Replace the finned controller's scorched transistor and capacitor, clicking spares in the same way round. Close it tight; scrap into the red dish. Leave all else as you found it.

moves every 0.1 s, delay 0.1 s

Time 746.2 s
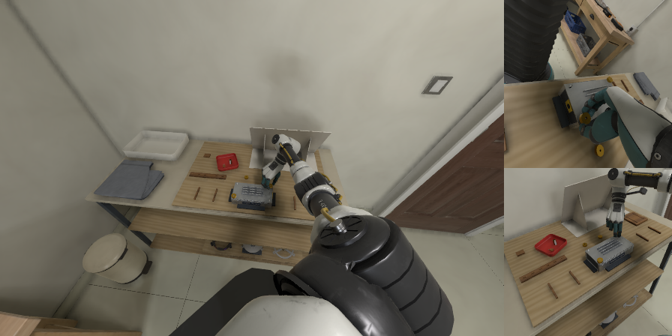C546 R522669385500600500415500448020t515530624i524565626m507565625r490540566l479539560e544602324 E461545

R501498498501526500500t501500500i500498499m500501500
R502498499501540500500t502513497i499493498m499495498r500500499l500501498
R501498497500547500500t503526491i498486496m499489494r500500497l501500497
R501498498500547501500t504532486i497482494m499484492l501500497
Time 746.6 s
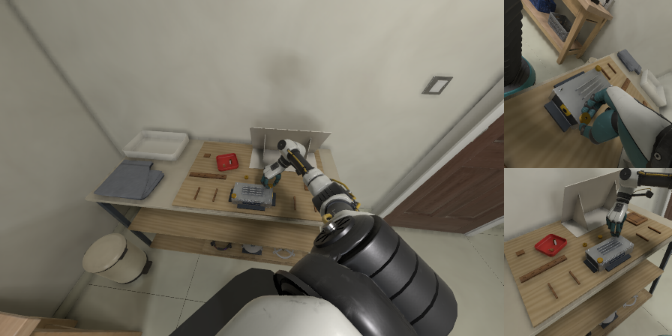C546 R523669385501600500401501486017t515532623i524564625m506565625r490540565l479539559e558606317 E461545

R500498498501546501500t504529487r500500497l501500497
R499497499501544501500t505529487i496482493m500484493r500500497
R498497499501541500500l500500498
R498498499501539500500r500500497l500500498
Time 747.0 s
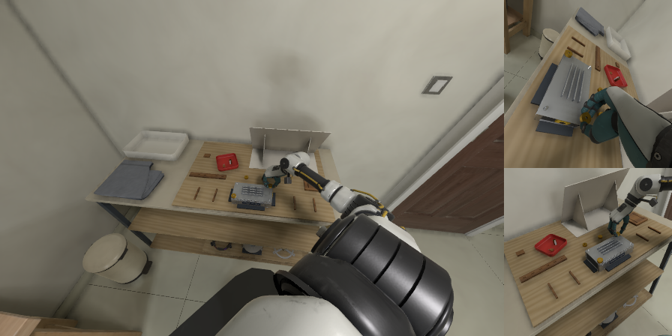C546 R522669385500600499411501545014t514534623i525563625m506564624r491540561l479539555e575605305 E461545

R498497499501539500500t505527488i497482494m499486494l500501498
R499497499501539501500t504526489i497483494r500501497l500501498
R499498499501541500500t504524490i497484495m499487495l500501498
R499498499500546500500t504522491i496486495m500489496r499501498
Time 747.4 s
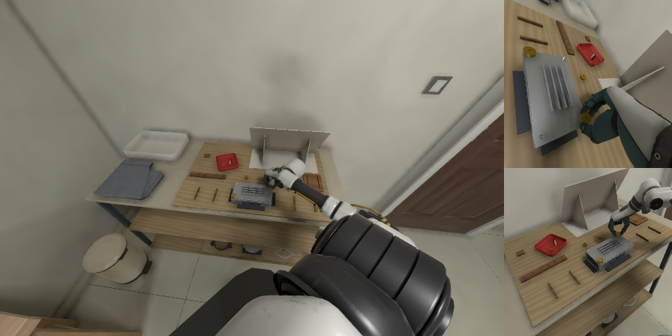C546 R522669384500600500447500585014t514534623i525562625m506563625r491541558l479540553e576610296 E461545

R499498500500551500500t504520492i496487495m500490496l500501499
R499498500500555499500t504519493m500491496r499501499
R499498500500556499500t503518494i497488496l500501499
R499498500500557499500m500492497r500502499
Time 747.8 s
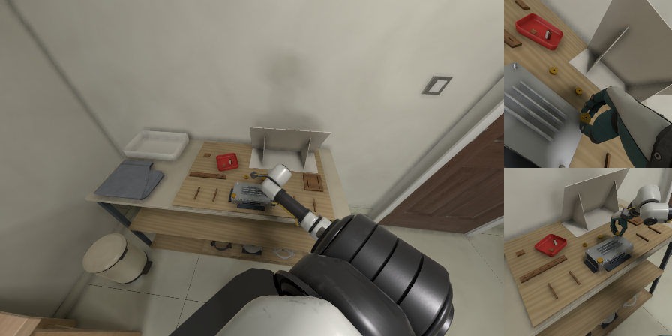C546 R522669385499600499514501599015t516533623i524563625m506563625r490542557l478541551e562622290 E461545

R500498500500557499500t502519493i498487496
R500498500500558499500t502520493
R500498500500558499500
R500498500500558499500t503521492
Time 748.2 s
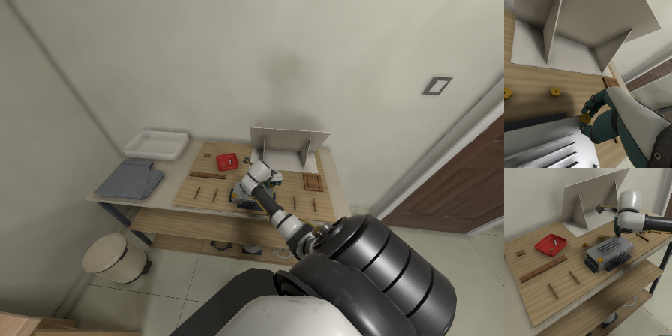C546 R522669385499600500581501559015t515532624i524562625m506562625r490543556l478542551e538627294 E461545

R501498500500552499500
R501497499500533499500
Rt504520493i497489496
R501497498500502500500
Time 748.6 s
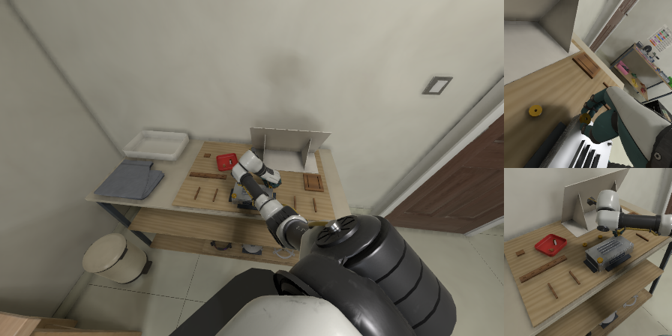C546 R522669385500600500600500505015t514532624i524561625m506563625r490543556l478542551e523621306 E461545

hold
Rt503518494i498490496m500494497
R501498499500498500500t501509498i499495499m500497499
R501498499500496500500t499500500i500499500m500501500
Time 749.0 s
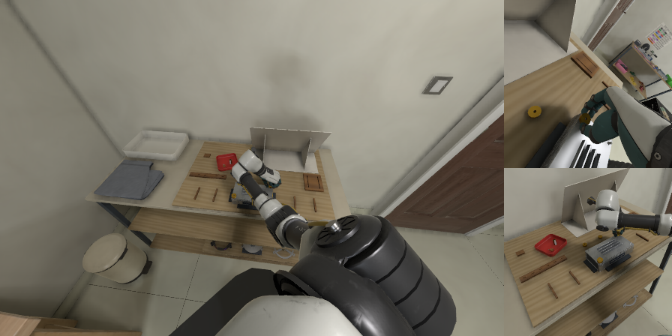C546 R522669385500600500600500504015t515532624i524562625m506562625r490543556l478542551e522621306 E461545

R501498499500481500500t500498500i500502500m500502500
R501498499500461500500t500496500i500504500m500504500
R501499498500447500500t500494500i500508500m500507500r500498502l500499502
R501498497500441500500t500494500i500506500m501505500r500499504l500499503
